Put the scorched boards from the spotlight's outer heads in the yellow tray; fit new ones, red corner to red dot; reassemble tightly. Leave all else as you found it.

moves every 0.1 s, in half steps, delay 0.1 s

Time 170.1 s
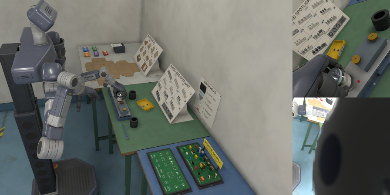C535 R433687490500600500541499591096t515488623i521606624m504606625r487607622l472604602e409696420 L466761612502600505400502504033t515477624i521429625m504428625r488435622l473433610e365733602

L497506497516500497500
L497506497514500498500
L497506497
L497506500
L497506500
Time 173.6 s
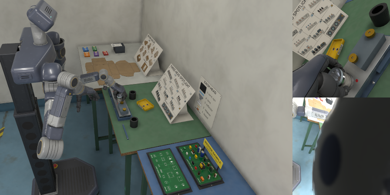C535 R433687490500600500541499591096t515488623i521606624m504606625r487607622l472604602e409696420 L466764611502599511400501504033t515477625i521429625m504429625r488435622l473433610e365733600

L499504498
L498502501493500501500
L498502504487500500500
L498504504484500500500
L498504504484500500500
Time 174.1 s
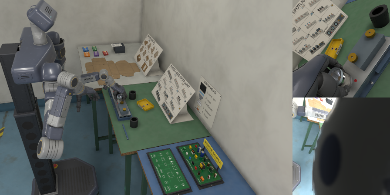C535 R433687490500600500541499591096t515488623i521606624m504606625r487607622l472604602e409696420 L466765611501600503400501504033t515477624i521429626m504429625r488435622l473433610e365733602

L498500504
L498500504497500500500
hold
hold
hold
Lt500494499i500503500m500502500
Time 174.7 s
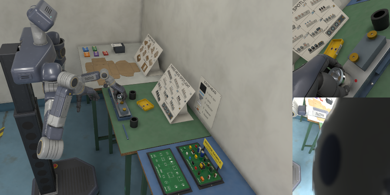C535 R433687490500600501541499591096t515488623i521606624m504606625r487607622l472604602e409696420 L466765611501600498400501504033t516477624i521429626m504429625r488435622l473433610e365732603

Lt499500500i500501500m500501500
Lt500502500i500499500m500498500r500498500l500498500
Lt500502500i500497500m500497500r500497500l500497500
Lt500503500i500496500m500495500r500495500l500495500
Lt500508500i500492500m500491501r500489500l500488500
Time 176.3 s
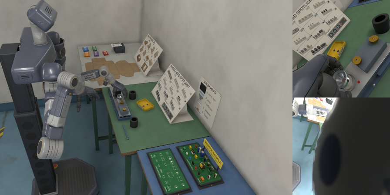C535 R433687490500600500541499591096t515488623i521606624m504606625r487607622l472604602e409696420 L465757611502600499400502504056t515489625i521417626m504418626r488417622l473416610e367731607

L498464501500500497500
L499480498
L499494498500500500500
L497498500
hold
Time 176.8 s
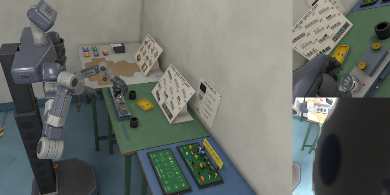C535 R433687490500600501541499591096t515488623i521606624m504606625r487607622l472604602e409696420 L466750611503600500400503504056t515489625i521417626m504418626r488417622l473416610e368731609

hold
Lt500502500i500497500m500498499r500501500
Lt500509501i501490501m501492500r500515495l500504500
Lt500517500i502482500m501484501r501535478l504530493
Lt500519498i502483498m502480500r502537459l507545472
Lt500514497i502489497m502485499r502523453l505534457
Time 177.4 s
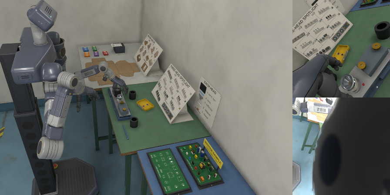C535 R433687490500600500541499591096t515488623i521606624m504606625r487607622l472604602e409696420 L466750611503600500400503504090t515505625i523398626m505402626r489453597l477449600e368731609

Lr501507470l501513462
Lt500503500l500501482
Lr500500497
Ll501500498
Lt500496501i500499499m500502500r500500499l500499497
L502490506500498503500t500484502i500507500m500510500l500499497
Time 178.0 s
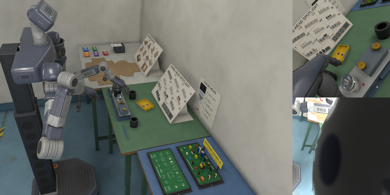C535 R433687490500600500541499591096t515488623i521606624m504606625r487607622l472604602e409696420 L466750611503600500400503504096t515511623i524399626m506394625r490460566l479462561e368731609

L509476513500494506500t500483501i500508499m500512500e521482543
L521470527501482504500t500487500i500507499m500512500e531476552
L536472543501472502500t500496500i500507499m500506500
L551482559500460500500t500498500i500505500m500505500
L562492573499450498500t500497500i500499500m500501500
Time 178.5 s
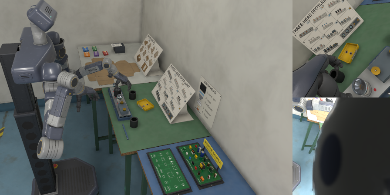C535 R433687490500600500541499591096t515488623i521606624m504606625r487607622l472604602e409696420 L474744621499600500402499482069t515494624i524412625m506410625r490460566l478461560e377725621

L564510575500450497500t500492500i500499500m500502500r500500499l501500499
L560526570502454499500t500499500m500501500r500499500l501500500
L544540555502464499500t500502500i500503500m500503500r500500501
L528548536502476499500r500500501
L514546520502486499500e507498496
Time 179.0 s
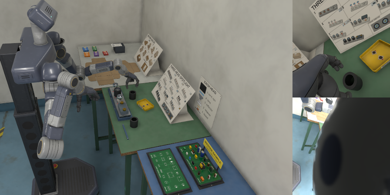C535 R433687490500600500541499591096t515488623i521606624m504606625r487607622l472604602e409696420 L488752637499600499415499447065t515492624i524413625m506413625r490460566l479461560e390720624

L502538509e497502497
L497526503t500501500
hold
hold
hold
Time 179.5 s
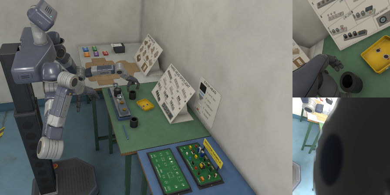C535 R433687490500600500541499591096t515488623i521606624m504606625r487607622l472604602e409696420 L489758638500600500416500445065t515493624i524413625m506413625r490460566l479461560e389720623

L499518498
L499538498
L499540498
L498528501
L498514501
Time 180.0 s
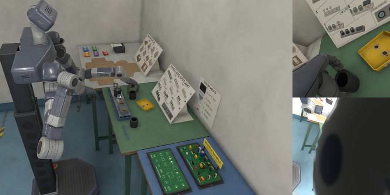C535 R433687490500600500541499591096t515488623i521606624m504606625r487607622l472604602e409696420 L489766638500600500416500445065t515493624i524413625m506413625r490460566l479461560e388722621

L497504500
hold
Lt500496500i500504500m500504500
Lt500495500i500505500m500505500
Lt500495500i500505500m500505500
Lt500496500i500505500m500505500
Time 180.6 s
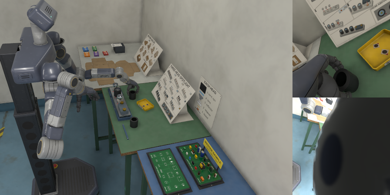C535 R433687490500600500541499591096t515488623i521606624m504606625r487607622l472604602e409696420 L489766638500600500416500445057t515489624i524417625m506417625r490460566l479461560e388722621

Lt500496500i500505500m500505500
Lt500496500m500501500
Lt500489499i500504500m500504499r500500498l500500499
Lt501477497i499509499m500510498r500500497l500500497
Lt502472494i499513498m500514496r500500497
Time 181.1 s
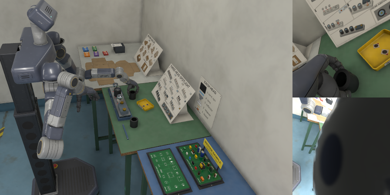C535 R433687490500600500541499591096t515488623i521606624m504606625r487607622l472604602e409696420 L489766638500600500416500445051t515486624i524421626m506420625r490460565l479461559e388722621

Lt502476495i499512498m500512497r500500497l501500497
Lt502478496i499513498m499513497r500500497
Lt501481497i499511499m499511498r500500497l501499498
Lt501484498i499509499m500509498r500500497l500500498
L497496500t501488498i499507499m500507498l500500498
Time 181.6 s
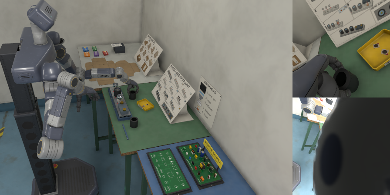C535 R433687490500600500541499591096t515488623i521606624m504606625r487607622l472604602e409696420 L489766638500600500416500445050t515485624i524421626m506421625r490460561l479460555e388722621

L497478500499498498500t501489499i499506499m500507499r500499497l500500498
L496454501t501489499m500506499l500499498
L487432506500490500500
L474418509500480500500t501486499m500506499r500499499l500499499e503490516
L453418516500464500500m500507499l500499499
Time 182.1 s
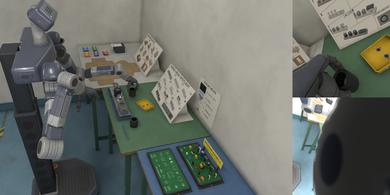C535 R433687490500600500541499591096t515488623i521606624m504606625r487607622l472604602e409696420 L487755639501600500420500441050t515487624i524422625m506421625r490459557l479460552e388721623

L433428526500446503500t501486498r499499499
L414442531498432501500i499507499r499499499l500499499
L402456536498422501500
L401472537500420503500
L411486534500426503500e495504497
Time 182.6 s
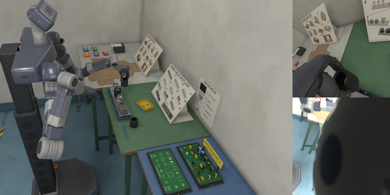C535 R433687490500600500541499591096t515488623i521606624m504606625r487607622l472604602e409696420 L466739647501600499466500406050t515486624i523422625m506421625r490458556l478458551e386723621

L431496527501442502500
L450504519501460502500
L471514509500478503500
L487518503
L496512501
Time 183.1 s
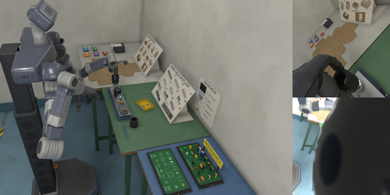C535 R433687490500600500541499591096t515488623i521606624m504606625r487607622l472604602e409696420 L452740652500600500506500400050t515486624i523422625m506421625r490458556l478458551e384724619

hold
L497500500500498500500
hold
hold
L501514502500502503500
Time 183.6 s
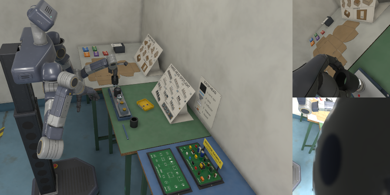C535 R433687490500600500541499591096t515488623i521606624m504606625r487607622l472604602e409696420 L452741652500600500507500400050t515486624i523422625m506421625r490458556l478458551e384724619

L505528503498502504500
L503536500
L500540500
L497540500
L497536500
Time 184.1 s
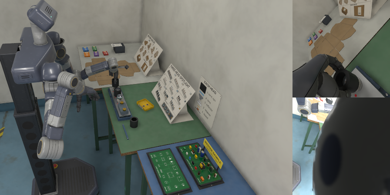C535 R433687490500600500541499591096t515488623i521606624m504606625r487607622l472604602e409696420 L453750653498600499506499400050t515486624i523422625m506421625r490458556l478458551e382726616

L497528500
L498518501
L498514501
L497510500
L497504500t502487499i500506500r500499500
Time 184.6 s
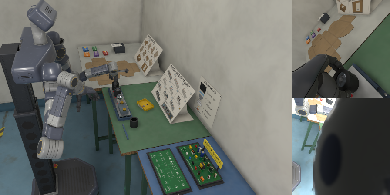C535 R433687490500600500541499591096t515488623i521606624m504606625r487607622l472604602e409696420 L453756653498600499506499400050t515487624i523422625m506422625r490458556l478458551e381727614

hold
hold
L497504500500544497500e458512488
L497504500499590496500
L496504498500604497500
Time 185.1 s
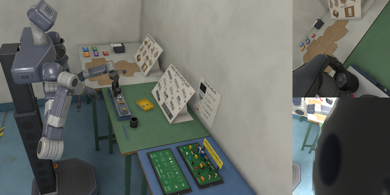C535 R433687490500600501541499591096t515488623i521606624m504606625r487607622l472604602e409696420 L453756653500600499473499404050t516487625i524422626m506422625r490457556l478458551e373730611

L497504500502604499500
L499504498500604500500t499487498i499505499m500505499
L499504498499604498500e468492522
L497504500499606498500
L496504501502608499500t500485499m500506499
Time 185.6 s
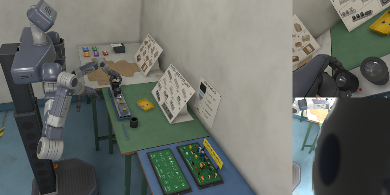C535 R433687490500600501541499591096t515488623i521606624m504606625r487607622l472604602e409696420 L453756653499600500405499469050t516487624i523422625m506422625r490457556l478458551e363729613

L497504503500608500500i500506500
L497504503499608498500t500484498
L497504503499610498500t499485498i499507499m500507499
L498504501499610498500t499486498
L498504501500608500500
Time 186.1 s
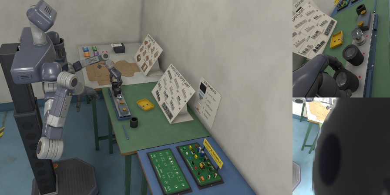C535 R433687490500600501541499591096t515488623i521606624m504606625r487607622l472604602e409696420 L453757653500600500425500566050t516486624i524421625m506421625r490457556l478458551e370715635

L498504501500608500500
L500504503500608500500e596424542
L500504503500606500500t498488499i500506500m500506499
L500502503500574500500t499495500i500503500m500503500
L498502501500534500500t500501500i499500500m500499500
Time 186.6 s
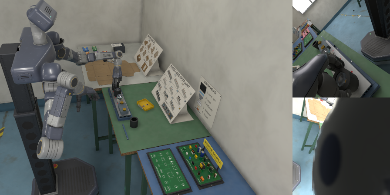C535 R433687490500600501541499591096t515488623i521606624m504606625r487607622l472604602e409696420 L453757653500600500506500600051t517486624i524420625m506421625r490457556l478458551e392698644

Lt500502500i499499500m500499500
L497502503500500500500t500503500i500498500m500497500
L498500501500464500500t500504500i500497500m500496500
L499498498500420500500t499506500i500494500m500494500r500502503l500501503
L496498498500398500500t499504500r500503504e402562484
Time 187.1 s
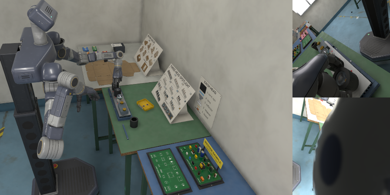C535 R433687491500600500541500591096t515488623i521606624m504606625r487607622l472604602e409696420 L453757653500600500481500598061t516491624i523415625m506415625r490458557l478458551e386703643

L496496498500394500500i500498500m500498500r500501506l501502506
L497496497499394498500r500500504l500501503
L500498497499394498500r500500502l500500503
L500498497500392500500r500500502l500500502
L500498497500392500500r500500502e461554417
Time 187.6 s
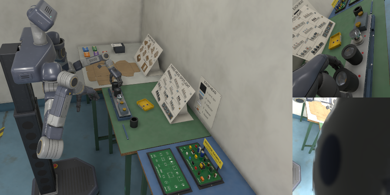C535 R433687491500600500541500591096t515488623i521606624m504606625r487607622l472604602e409696420 L453757653500600500406500534065t516493624i523413625m506413625r490459563l478460557e364721628

L499498498500394500500r500500502
L499500498500394500500r500500502l501500501
L499500498500396500500
L500500497501398502500
L499502498500398503500l500501501
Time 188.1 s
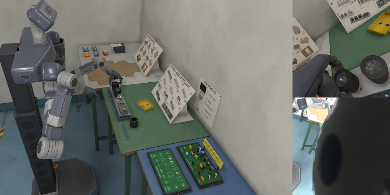C535 R433687490500600500541500591096t515488623i521606624m504606625r487607622l472604602e409696420 L453756653501600500421500438065t516493624i523413625m506413625r490459566l479460559e364731608

L499502498500398503500t499499500m500501500e537496513
L498502501500398503500t499497500i500501500
L498500501501396502500t500490500i500505500m500505499r500500498l501500499
L499500498501420502500t500495500m500505500r500501500l501500500
L500498497500460503500t500501500i500505500m500505500r500500501
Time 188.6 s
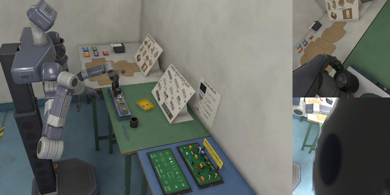C535 R433687490500600500541500591096t515488623i521606624m504606625r487607622l472604602e409696420 L453757653502600500501500400057t514489625i523417625m506417625r490460565l479461559e378728613

L497498500500486503500i500505500m500505500r500500501
L497500500t501499500i500501500m500501500
Lt501487499i500504499m500504499r500500499l500500499
Lt502476497i499509499m500510498r500500497l500500497
Lt502469493i499514498m500514496
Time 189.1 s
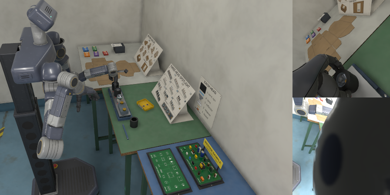C535 R433687490500600500541499591096t515488623i521606624m504606625r487607622l472604602e409696420 L453757653501600500507500400050t515486624i523422625m506421625r490460565l479461558e380728614

L498500501500530500500t502473495i499512499m500513497r500500497l501500497
L498500501500574500500t501475495i499513498m500514497r500500497e443516480
L497500500500598500500t501479496i499510499m500511498r500500497l501499498
L497500500500602500500t501482497i500508499m500509499r500500497l500500498
L498500501500602500500t500487498i500505499m500506499l500500498
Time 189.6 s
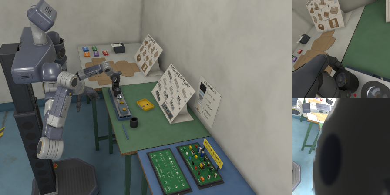C535 R433687490500600501541499591096t515488623i521606624m504606625r487607622l472604602e409696420 L453757653500600500444499417049t516486625i524422625m506422625r490460560l479461554e368731608

L498500501500602500500t499489499r500499497l500500498e466494513
L497500500500604497500t499491499i499503500m500504499l500499498
L497500500499606498500m500505499
L497500503499608498500t499488499i499504500r500499499l500499499
L497502503499608498500t499487499i500505500m500506499l500499499
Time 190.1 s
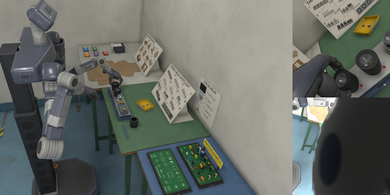C535 R433687490500600501541499591096t515488623i521606624m504606625r487607622l472604602e409696420 L453757653500600500400500502050t516487624i523422625m507422625r490459557l479460552e362725620

L497502503500608500500i500506499r499499499
L498500501498608501500r499499499l500499499
L498500501498608501500e566428578
L498500501499608498500
L497500503500608500500
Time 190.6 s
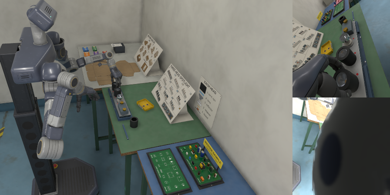C535 R433687490500600501541499591096t515488623i521606624m504606625r487607622l472604602e409696420 L453757653501600500450500587050t516486625i524422625m507421625r490458556l478458551e376708641

L498500501500608500500
L500500503498588501500t499494499i499504500m500504499
L501500502500548503500t500499500i500501500m500501500
L500500500501518502500t500502500i500499500m500499500
Lt499503500i500498500m500498500
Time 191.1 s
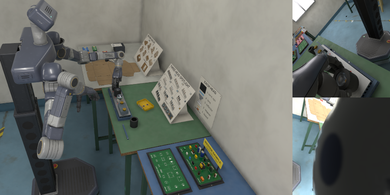C535 R433687490500600501541499591096t515488623i521606624m504606625r487607622l472604602e409696420 L453757653501600500511500599052t517487625i524419625m507419625r490458556l478458551e394697644

L497500500500480500500t499504500i500497500m500497500
L497498500500436500500t499506500i500494500m500494500r500501502l500501501e439532505
L497498500500404500500r500501504l500501504
L497498497500394500500m500497500l501502506
L497498497500394500500r500501506l500500504
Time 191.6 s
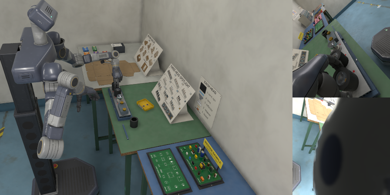C535 R433687491500600500541500591096t515488623i521606624m504606625r487607622l472604602e409696420 L453757653500600501450499587065t516493625i524413625m507413625r490459560l478460554e376708642

L499498498499394498500l500500503
L500498497499392498500t499500500r500501505e436562431
L500498497500392500500r500500502l501500502
L500498497500394500500r500500502
L499498498500394500500
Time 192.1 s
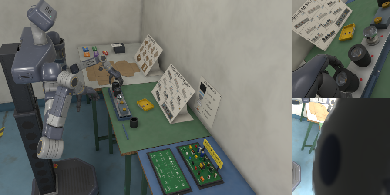C535 R433687491500600500541500591096t515488623i521606624m504606625r487607622l472604602e409696420 L453757653500600500400500502066t515493625i524413625m507413625r490460566l478460558e361725622

L499500498500396500500l500501501
L500500497500398500500
L500500497498398501500
L499502498500398503500e534500500
L497502500500398503500i499501500
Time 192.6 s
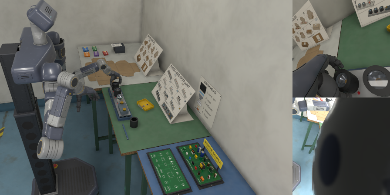C535 R433687490500600500541499591096t515488623i521606624m504606625r487607622l472604602e409696420 L453757653501600499444500417066t515493625i524413625m507413625r490460566l478461559e367731608

L497502500501396502500t500493500i499504500m499504500r500500499l501500500
L499500498503406503500t500496500i500505500m500505500r500499500
L500498500500442503500t500497500i500505500m500505500r500499500
L499500498500478503500t500497500i500505500m500505500r500500501
L497500500t500501500i500505500m500505500r500501500
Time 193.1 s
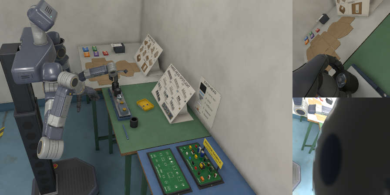C535 R433687490500600500541499591096t515488623i521606624m504606625r487607622l472604602e409696420 L453757653501600500507500400055t515489625i524419625m506419625r490459566l479461559e379728614

Lt501494500i500503500m500503500r500500499
Lt501482497i499507499m500507498r500500497l500500498
L499500498t502470494i499512498m499511497r500500497
Lt502472494r500500497l501500497
Lt502475495i499513498m500513497r500500497
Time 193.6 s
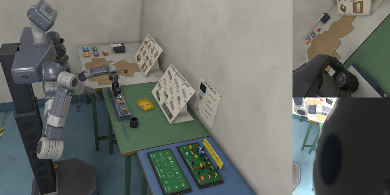C535 R433687490500600501541499591096t515488623i521606624m504606625r487607622l472604602e409696420 L453757653500600500506500400049t515486624i524422625m506421625r490460563l479461557e380727614

L498500501500532500500t501480497i499510499m500511498r500500497l501499498e472506498
L498500501499578498500t501484498i499509499m500509498r500500497l500500498
L497500500499600498500t501486498i499507499m500507499r500500497l500500498
L497500500500602500500t500489498i500505499m501505499l500500498
L497500500500602500500t499490499i500504500m501504499r500499497l500499498e457502489
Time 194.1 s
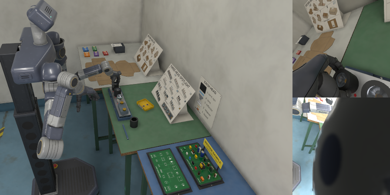C535 R433687490500600501541499591096t515488623i521606624m504606625r487607622l472604602e409696420 L453757653500600499443499418050t516487624i524422625m506422625r490460559l479460553e367731608

L497500500502604499500t499491499l500499498
L497500500500604497500t499488499i499506500m500506499
L497500500499606498500t499487499r500499499l500499499
L497500503500608500500e493454593
L497500503500608500500r499498499
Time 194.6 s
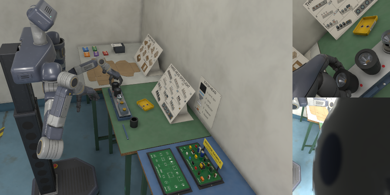C535 R433687490500600501541499591096t515488623i521606624m504606625r487607622l472604602e409696420 L453757653500600501400500504050t516487624i524422626m506422625r490459557l478458551e361724622

L497500503498608501500
L497500503497608500500t498489499
L497500503499608498500
L498500504500608500500
L500500503500608500500
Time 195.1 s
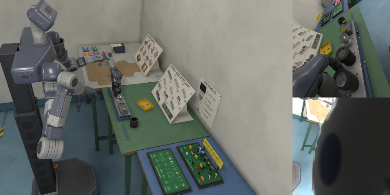C535 R433687490500600501541499591096t515488623i521606624m504606625r487607622l472604602e409696420 L453757653500600500452500588050t516486625i524422626m506421625r490457556l478458551e377707642

L500500503500608500500t498491499m500506499
L500500503500584500500t499495500i500503500m500503500e586442511
L500498503500544500500t500501500i500501500m500501500
L498498501501516502500t500502500i500499500m500499500
L498500501501504502500t500503500i500498500m500498500
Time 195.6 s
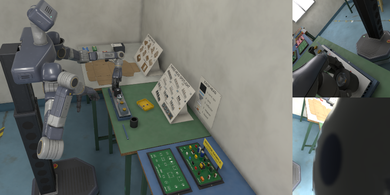C535 R433687490500600500541499591096t515488623i521606624m504606625r487607622l472604602e409696420 L453757653501600500511500599053t516487625i524420626m506420626r490457556l478458551e393696645

L498500501500476500500t500504500i500497500m500497500
L497500500500432500500t500506500i499493500m500494500r500501502l500501501
L496498498500402500500t499504500i499493500r501503503l500501503
L497498497500394500500i500496500r500502506l500501503e401564474
L499498498500394500500i500500499r500501504l501501506
